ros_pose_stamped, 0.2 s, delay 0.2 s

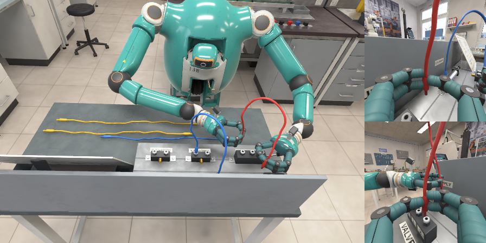R 534 112 137, 59 81 3, 81 -59 2, 4, tips 0 -11 128, 12 10 130, -12 10 130. L 641 154 146, 65 -76 0, -76 -65 -4, 3, tips 0 11 128, 12 -8 132, -12 -9 131. Base. Camera 1023 -128 704, -70 3 -71, 0 100 5
right_pose: {position: {x: 0.5337, y: 0.1121, z: 0.1367}, orientation: {x: -0.618, y: -0.323, z: -0.642, w: 0.318}}
right_gripper: {position: 0.0035}
right_thumb: {thumb_x: 0.0000, thumb_y: -0.0108, thumb_z: 0.1277}
right_index: {index_x: 0.0115, index_y: 0.0097, index_z: 0.1298}
right_middle: {middle_x: -0.0115, middle_y: 0.0100, middle_z: 0.1298}
left_pose: {position: {x: 0.6410, y: 0.1545, z: 0.1465}, orientation: {x: 0.635, y: -0.309, z: 0.650, w: 0.281}}
left_gripper: {position: 0.0028}
left_thumb: {thumb_x: 0.0000, thumb_y: 0.0112, thumb_z: 0.1284}
left_index: {index_x: 0.0115, index_y: -0.0082, index_z: 0.1317}
left_middle: {middle_x: -0.0115, middle_y: -0.0093, middle_z: 0.1312}
base: {forward: 0.0000, left: 0.0000, turn_left: 0.000}

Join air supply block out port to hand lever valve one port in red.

right_pose: {position: {x: 0.5502, y: 0.1585, z: 0.1333}, orientation: {x: -0.620, y: -0.324, z: -0.641, w: 0.317}}
right_gripper: {position: 0.0000}
right_thumb: {thumb_x: 0.0000, thumb_y: 0.0050, thumb_z: 0.1171}
right_index: {index_x: 0.0115, index_y: -0.0048, index_z: 0.1209}
right_middle: {middle_x: -0.0115, middle_y: -0.0047, middle_z: 0.1211}
left_pose: {position: {x: 0.6502, y: 0.1848, z: 0.1424}, orientation: {x: 0.635, y: -0.308, z: 0.651, w: 0.280}}
left_gripper: {position: 0.0000}
left_thumb: {thumb_x: 0.0000, thumb_y: -0.0056, thumb_z: 0.1163}
left_index: {index_x: 0.0115, index_y: 0.0088, index_z: 0.1204}
left_middle: {middle_x: -0.0115, middle_y: 0.0076, middle_z: 0.1209}
base: {forward: 0.0000, left: -0.0001, turn_left: 0.000}
